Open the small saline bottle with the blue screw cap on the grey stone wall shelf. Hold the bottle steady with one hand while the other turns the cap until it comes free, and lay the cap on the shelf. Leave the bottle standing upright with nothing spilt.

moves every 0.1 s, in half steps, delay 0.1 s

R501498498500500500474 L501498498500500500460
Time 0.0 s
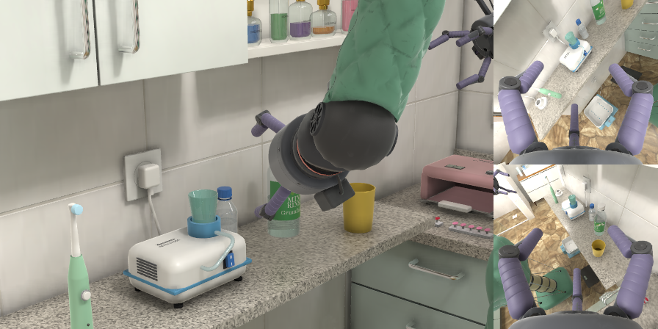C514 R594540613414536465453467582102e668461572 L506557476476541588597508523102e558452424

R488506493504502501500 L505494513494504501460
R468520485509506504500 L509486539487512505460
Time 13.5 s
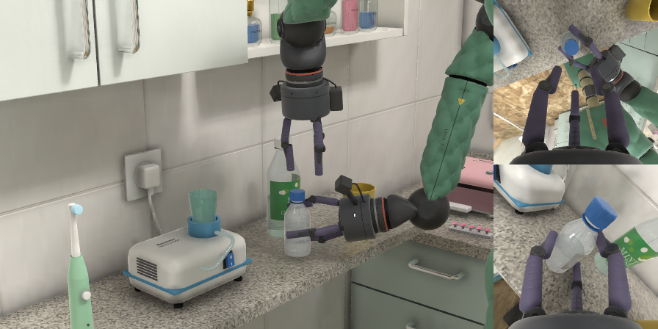C514 R520612580404520521492412548062e609519575 L524581571505600508558490581052e541470494

R531516482 L511546520486522512500
L507530511492516508500
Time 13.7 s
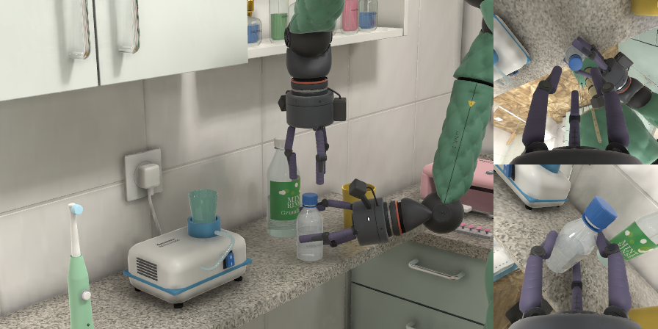C514 R524614578404519519492412547062e612520576 L525585574502600503564496576052e542474500

R505506495500498500500 L503514503
hold
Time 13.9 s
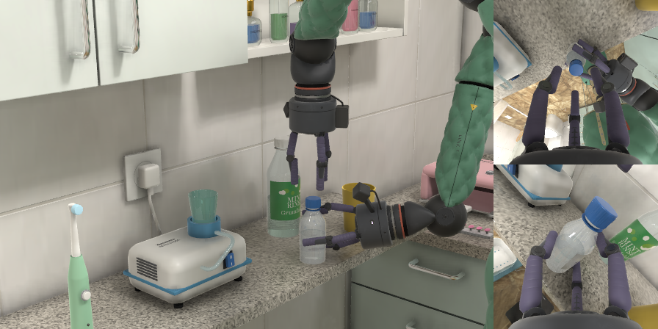C514 R525615577404519519492412547062e612521576 L526588575500600500568500574052e542476504

hold
hold
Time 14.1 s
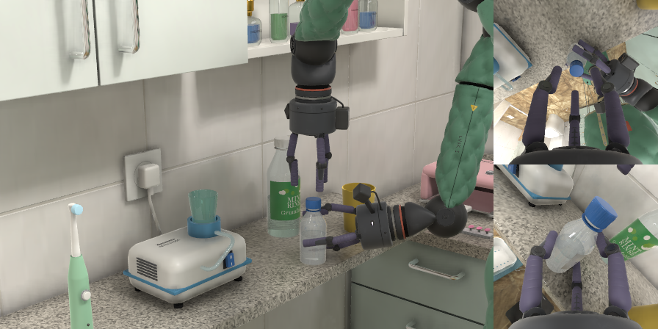C514 R525615577404519518492412547062e613521577 L526588575500600500568500573052e543477504

R501498498
hold
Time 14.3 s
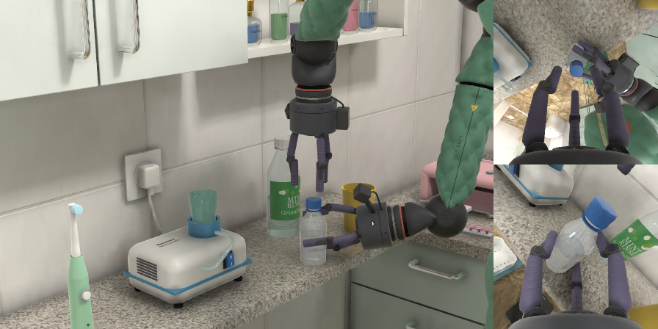C514 R525615577404519518492412547062e613521577 L526588575500600500568500573052e543477504

hold
L499498496
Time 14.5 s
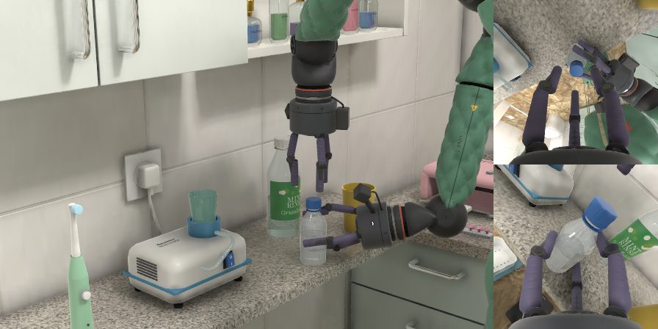C514 R525615577403519518492412547062e613521577 L526588575500600500568500573052e543477504

hold
hold
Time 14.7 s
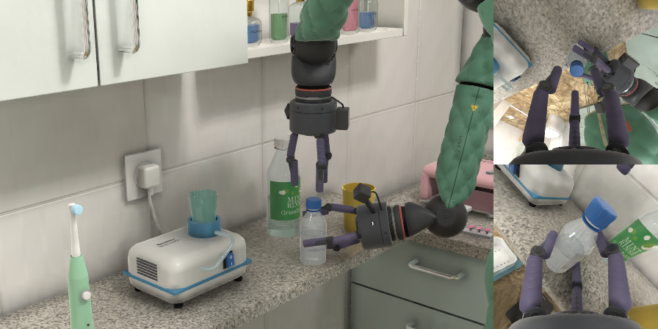C514 R525615577403519518492412547062e613521577 L525588575500600500568500573052e543477504

hold
L503520497
L505540497
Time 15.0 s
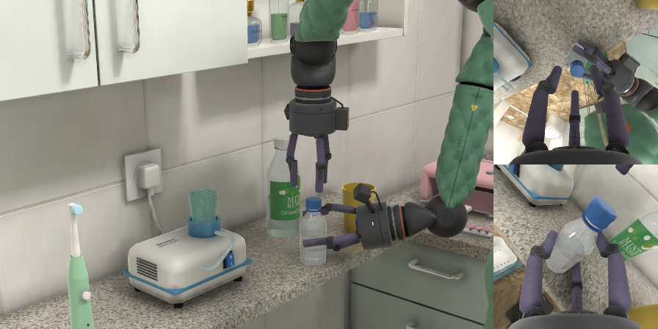C514 R525615577403519518492412547062e613521577 L525589575500600500568500573052e542477504

L505552497
L503544497500500500500
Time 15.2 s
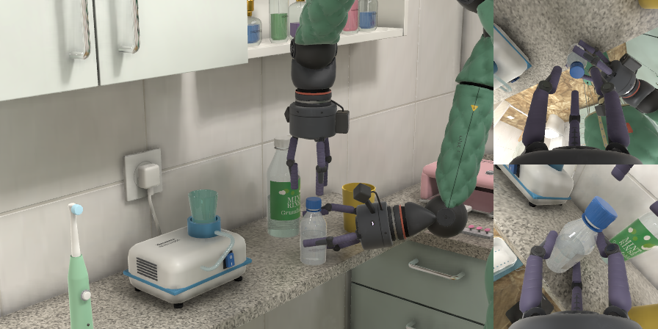C514 R525615577403519518492412547062e613521577 L526591575500600500568500573052e542478505

L501526498
hold
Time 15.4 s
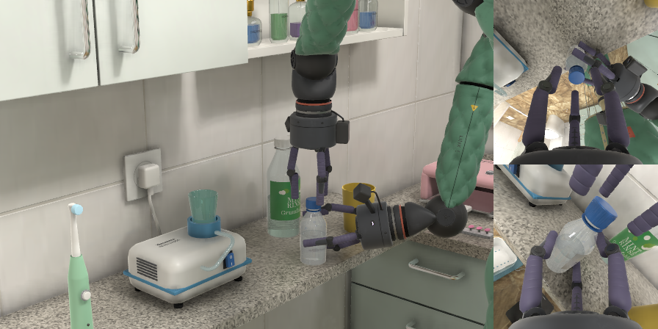C514 R525615577404519518491412547062e613521577 L526595575500600500568500573052e541480507

hold
L501500498500500500460
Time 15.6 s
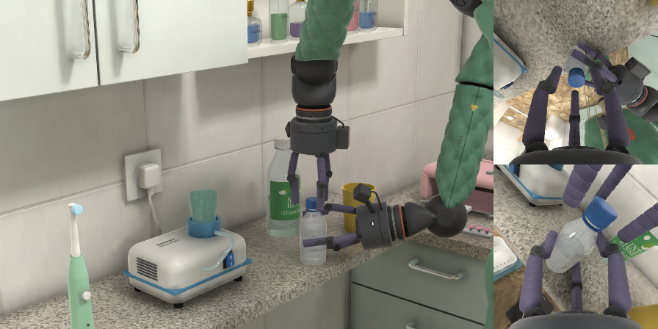C514 R525615577404519518491412547062e613521577 L526597575500600500568500573052e541481507

L501498498500500500460
L501498498500500500460
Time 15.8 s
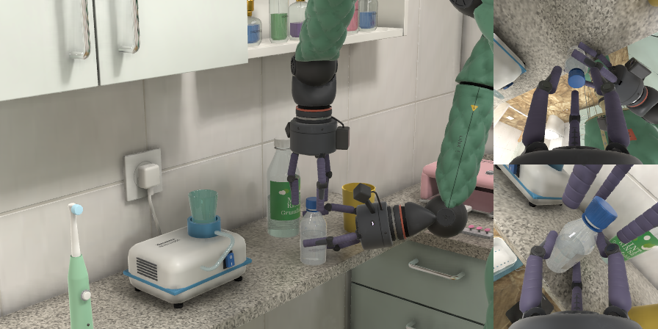C514 R525615577403519518492412547062e613521577 L526597575500600500568500573052e541481507

hold
hold
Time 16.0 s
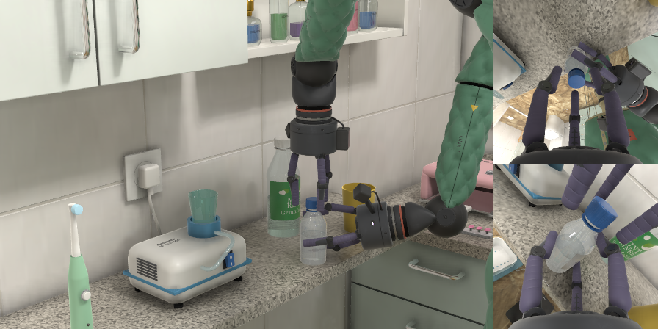C514 R525615577403519518492412547062e613521577 L526597574500600500568500573051e541482507

L502496500500500500460
hold
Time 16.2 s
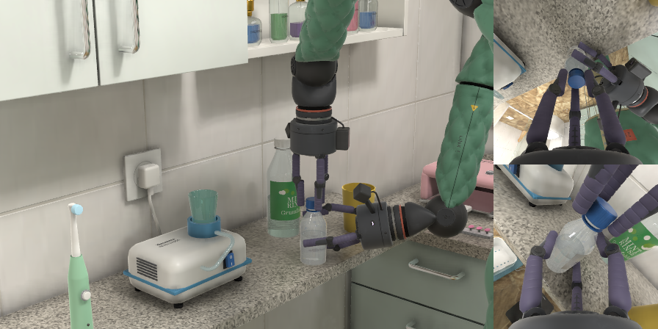C514 R525615577404519518491412547062e613521577 L526597575500600500568500573027e541482507

hold
hold
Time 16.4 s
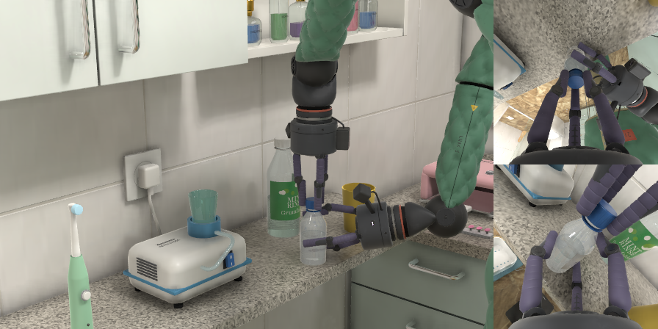C514 R525615577404519518491412547062e613521577 L526597575500600500568500573026e541482507

hold
hold
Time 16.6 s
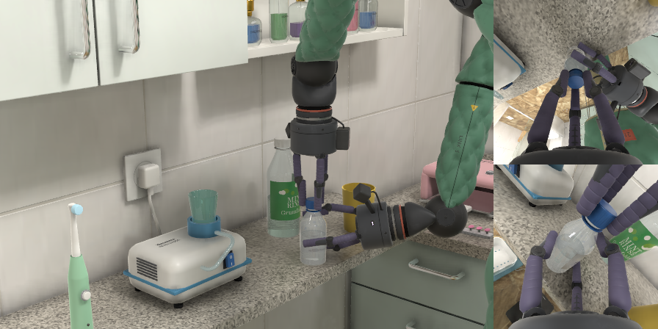C514 R525615577404519518491412547062e613521577 L526597575500600500568500573026e541482507

hold
L500496498500468500500
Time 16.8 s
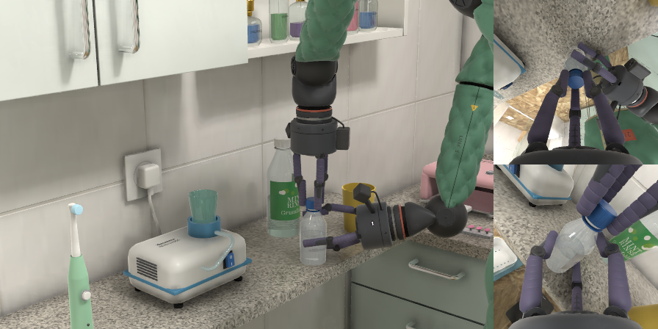C514 R525615577404519518491412547062e613521577 L526597575500600500568500573026e541482507

L500496498500432500500
L500496498500392500500
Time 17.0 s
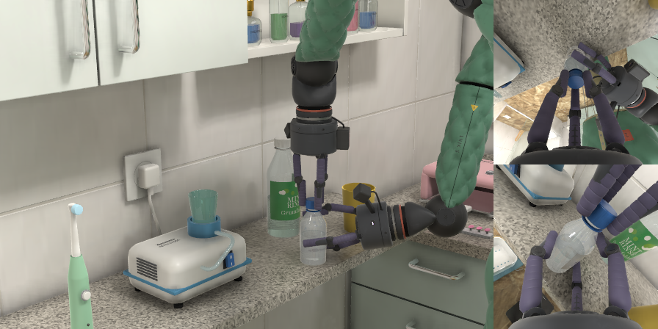C514 R525615577403519517491412547062e613521577 L526597575500600500563500577026e541482507

L500496498500368500500
L500496498500354502500
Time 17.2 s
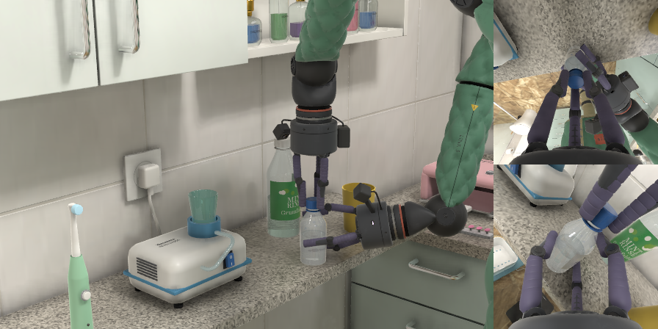C514 R525615577403519517491412547062e613521577 L526597575500600500538500593026e541482507

L500496498500350502500
L501496498500348502500
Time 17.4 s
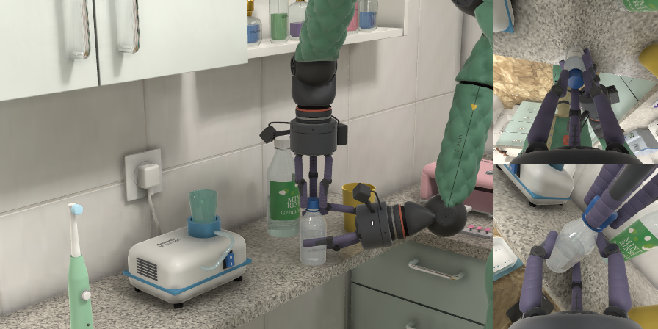C514 R525615577404520518491412547062e613521577 L526597575500600500498500600026e541482507

L501496498500348500500
L501496498500346500500
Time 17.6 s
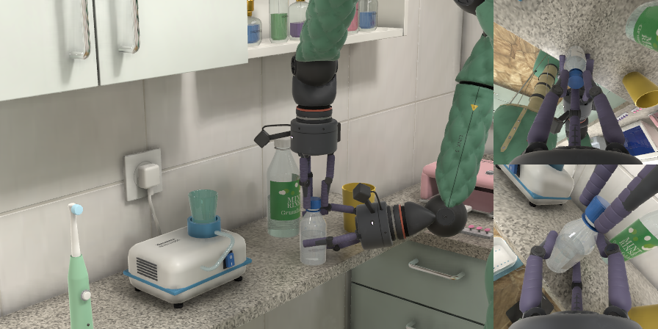C514 R525615577404519518491412547062e613521577 L526597575500600500458500591026e542482507

L499496496500346500500
L501496496500346500500
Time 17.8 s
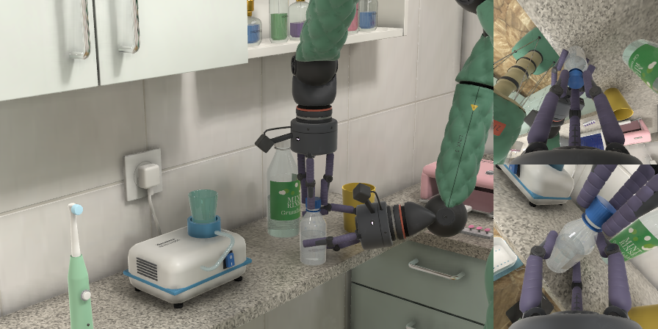C514 R525615577404519518491412547062e613521577 L526597575500600500425500566026e542483507

L501496496500348500500
L501496498500348500500
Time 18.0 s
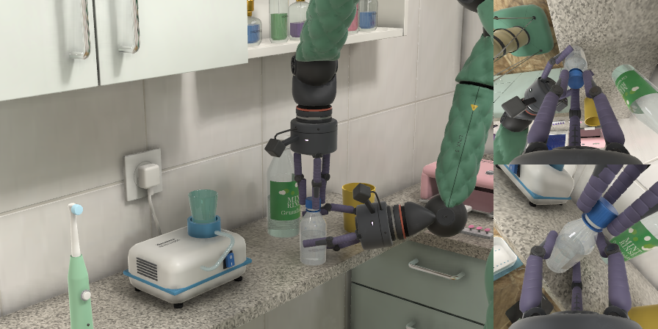C514 R525615577404519518491412547062e613521577 L526597575500600500404500529026e542483507

L501496498500348500500
L501494498500346500500
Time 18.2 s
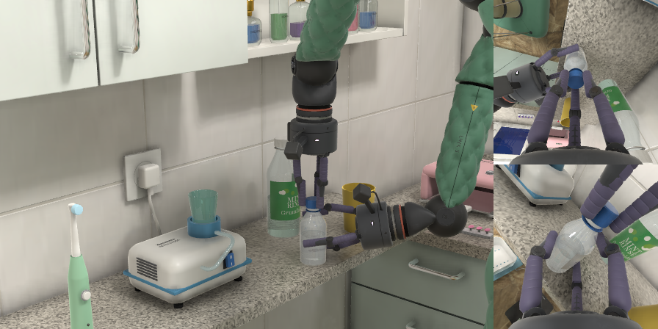C514 R525615577404519518491412547062e613521577 L526597575500600500401500489026e542483506

L501494498502346500500
L501494498502346500500
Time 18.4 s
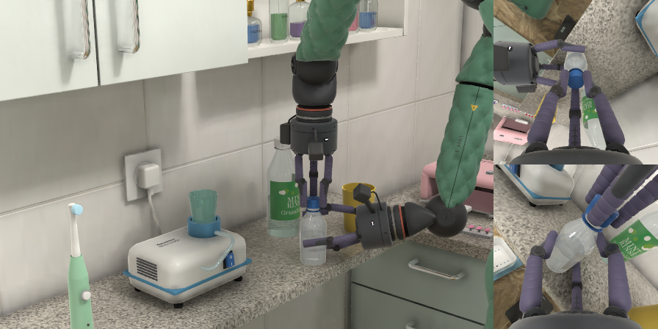C514 R525615577403519518491412547062e613521577 L526597575500600500414499449026e543483506

L501494498502348500500
L501494498502348500500
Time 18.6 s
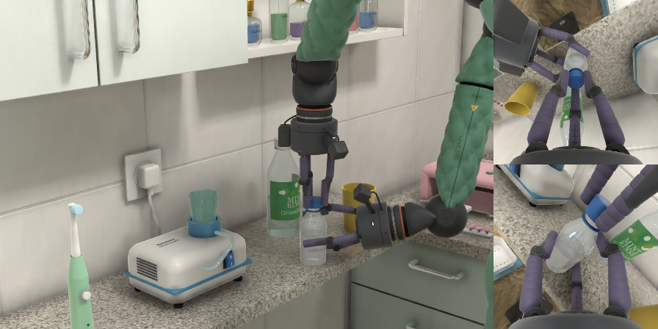C514 R525615577403519518491412547062e613521577 L526597575500600500442500418026e543484506

L500494498502348500500
L500494498502346500500
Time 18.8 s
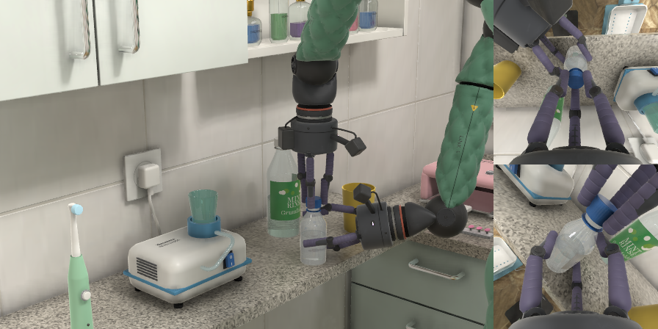C514 R525615577403519518491412547062e613521577 L526597575500600500480500402026e543484506

L500494498502346500500
L501494498500346500500
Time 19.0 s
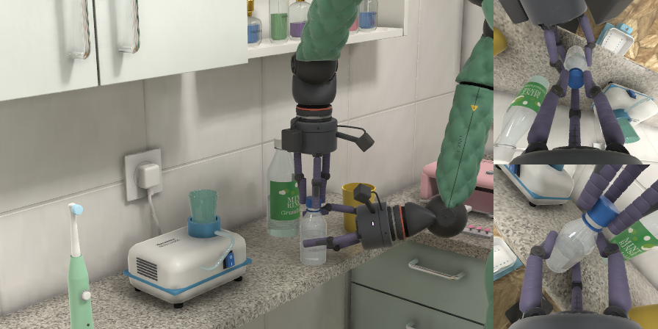C514 R525615577403519518491412547062e613521577 L526597575500600500522500402026e543484505

L501494498500352500500
L501488498500378500500
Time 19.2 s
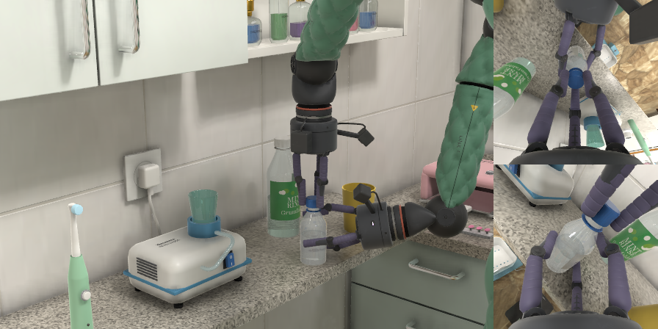C514 R525615577403519518491412547062e613521577 L526597575500600500560500420026e544485505

L501482498502410501500
L501484498502448500500
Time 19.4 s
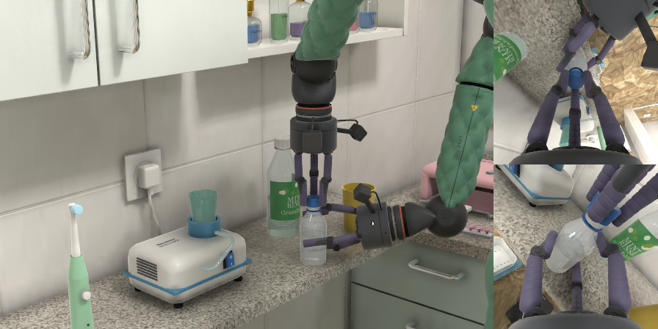C514 R525615577403519518491412547062e613521577 L526596575500600500583500444026e544485505

L501490498500474500500
hold
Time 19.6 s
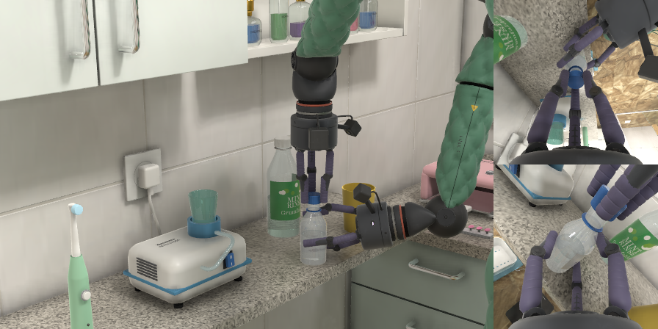C514 R525615577403519518492412547062e613521577 L526595575500600500590500456026e544484504

hold
hold
